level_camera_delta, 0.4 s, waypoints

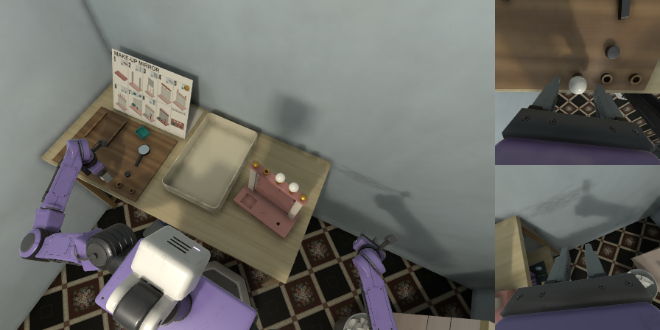R 503 1010 207, 45 71 54, 77 1 -64, 30. L -578 1092 484, 0 100 -1, 81 0 -58, 65. Base. Camera 1935, 4 89 45, 100 -4 0

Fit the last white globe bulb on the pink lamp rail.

R500500500 L500517500500500500500 B500500500
